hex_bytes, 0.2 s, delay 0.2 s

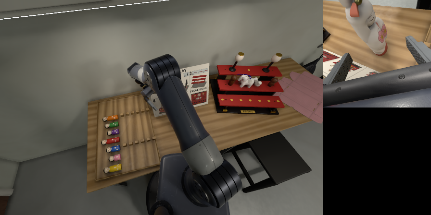R 2 616 437, 63 61 -48, -63 5 -77, 104. Base. Head 6 57. Camera 825, 0 84 54, 100 0 0

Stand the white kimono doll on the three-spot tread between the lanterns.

7F47F394D82D8377B50E9800800800800800
